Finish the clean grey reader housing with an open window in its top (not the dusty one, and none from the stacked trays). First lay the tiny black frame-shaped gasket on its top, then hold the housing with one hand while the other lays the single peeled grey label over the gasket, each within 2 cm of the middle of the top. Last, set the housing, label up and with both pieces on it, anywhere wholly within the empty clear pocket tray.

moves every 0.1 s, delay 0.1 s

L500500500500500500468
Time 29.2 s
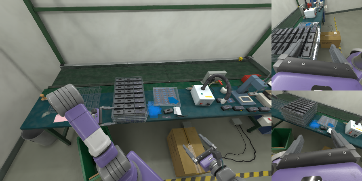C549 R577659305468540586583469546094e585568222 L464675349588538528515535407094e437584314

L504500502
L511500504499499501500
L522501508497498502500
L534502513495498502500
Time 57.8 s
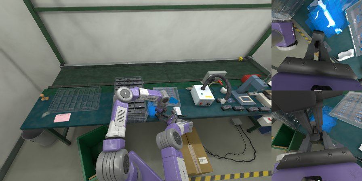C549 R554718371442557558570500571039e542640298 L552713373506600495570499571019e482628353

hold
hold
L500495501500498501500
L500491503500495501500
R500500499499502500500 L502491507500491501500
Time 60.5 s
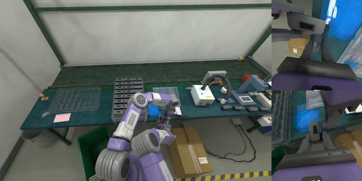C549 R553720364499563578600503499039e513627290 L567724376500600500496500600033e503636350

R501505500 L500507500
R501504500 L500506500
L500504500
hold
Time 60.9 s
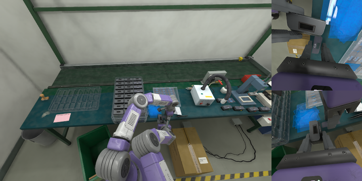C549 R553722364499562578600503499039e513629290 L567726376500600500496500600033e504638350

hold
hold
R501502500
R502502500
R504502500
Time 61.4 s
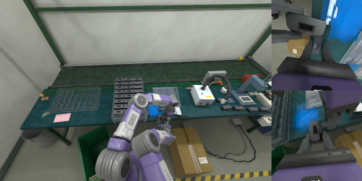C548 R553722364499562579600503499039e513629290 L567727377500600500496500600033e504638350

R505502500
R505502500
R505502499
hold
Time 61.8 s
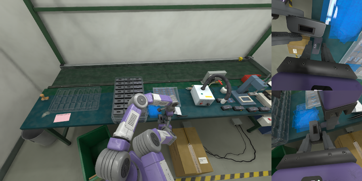C548 R555722364498562579600503500039e514629291 L567727377500600500496500600033e504638350

hold
hold
R503501500
hold
hold
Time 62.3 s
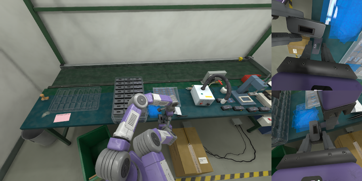C548 R555722364498562579600503500039e515629291 L567726377500600500496500600033e504638350

R504502500
R505502500
hold
hold
R505501500
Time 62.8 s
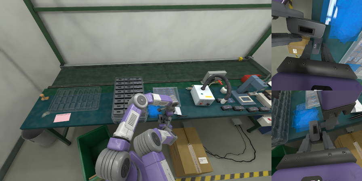C548 R555722364497562579600503501039e515629291 L568726377500600500496500600033e504638350

R506502500
hold
hold
R507502500
hold
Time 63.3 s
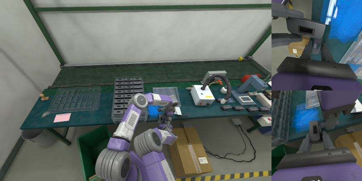C548 R555722364497562579600504501039e516629292 L568726377500600500496500600033e504638350

hold
R507500500
R507499500
hold
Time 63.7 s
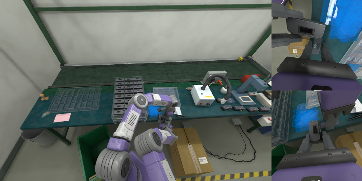C548 R555722364496562578600504502039e516629292 L568726376500600500496500600033e504638350

hold
R506499500
R506498500
hold
hold
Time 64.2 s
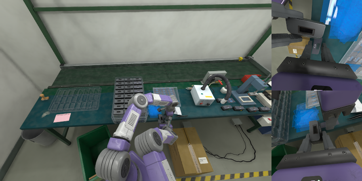C549 R555722364496563578600504502039e516628291 L568727376500600500496500600033e504638350

hold
L498500500
L496500500
L494500500
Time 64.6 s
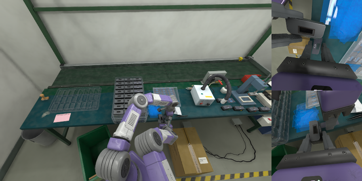C549 R555722364496563578600504502039e516628291 L567726376500600500496500600033e504638350

R506498500 L494500500
L495500500
L496501500
L498501500
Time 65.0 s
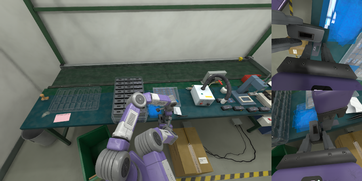C549 R555721364496563578600504501039e516628291 L565726376500600500496500600033e501637351

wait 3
L500500500500500500497
L500500500500500500496
hold
hold
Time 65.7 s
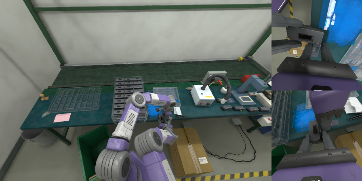C549 R555721364496563578600504501039e516628291 L564727376500600500496500600033e501637351

hold
L501500500500500500497
hold
L501500500500500500497
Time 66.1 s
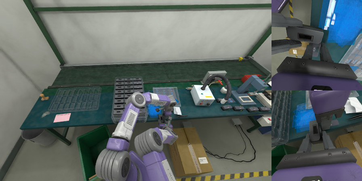C549 R555721364496563578600504501039e516628291 L564727376500600500496500600026e501637351

hold
hold
L500501499
hold
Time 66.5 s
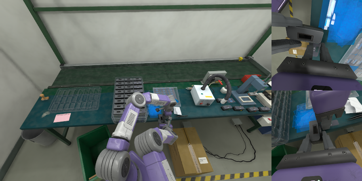C549 R555721364496563578600504501039e516628291 L564726377500600500496500600025e501637351

hold
R504499500
R501500500
R499500499
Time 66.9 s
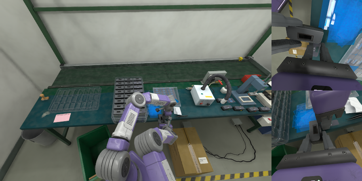C549 R555721364497563578600504501039e516628291 L564727376500600500496500600025e501637351

R497500499
R496499500 L500499500500500500497
R496498501 L500498500
L500497501
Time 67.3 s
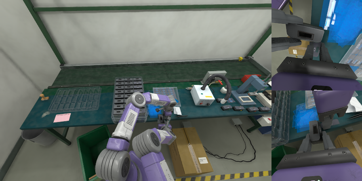C549 R554721364499563578600503499039e514628290 L564726376500600500496500600023e501637351

hold
hold
L500500500500500500497
R500500500
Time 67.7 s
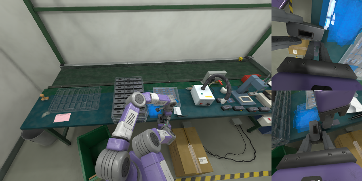C549 R553721364499563578600503499039e514628290 L564726376500600500496500600017e500636351

L500500500500500500497
hold
L500500500500500500497
hold
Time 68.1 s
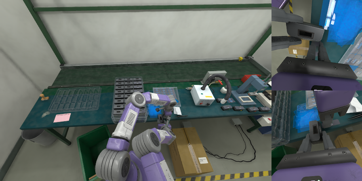C549 R553721364499563578600503499039e514628290 L564726376500600500496500600011e500636351

L500500500500500500497
hold
L500500500500500500497
hold
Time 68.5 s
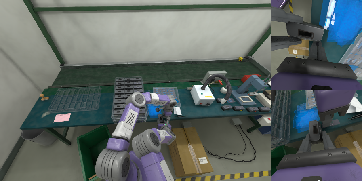C549 R553721364499563578600503499039e514628290 L564726376500600500496500600000e500636351

L500500500500500500531
R500501500
R499503500
R499503500
R500502500
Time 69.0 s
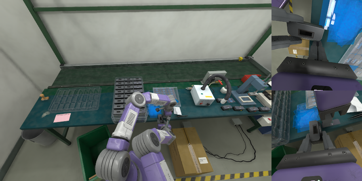C549 R553722364499563578600503499039e514628290 L564726376500600500496500600014e500636351

R501501500
R503501500500500500500
R504501500
R504501500 L500501500
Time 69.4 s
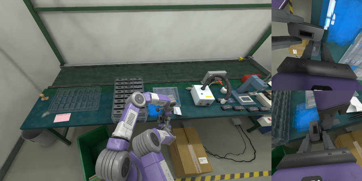C548 R554722364499562578600503499039e514629291 L564726376500600500496500600031e501636351

R504501500 L500502500
R504501500
R504501500 L500502500
R505501500 L500502500
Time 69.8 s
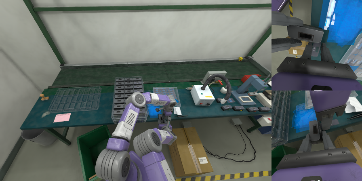C548 R555722364498562579600503500039e515629291 L564726376500600500496500600031e501636351

R506501500 L500502500
hold
R506501501
hold
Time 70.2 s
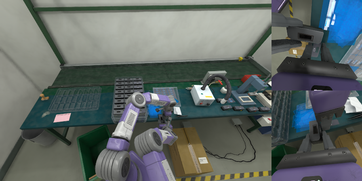C548 R555722364497562578600504501039e516629292 L564727376500600500496500600031e501637351

hold
R506500501
R506498500
R506497500
R506496500
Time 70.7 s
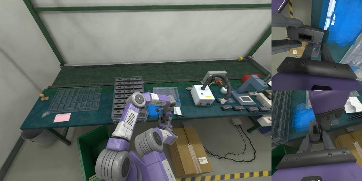C549 R555722364496563578600504502039e517628292 L564727376500600500496500600031e501637351

hold
R505497500
hold
hold
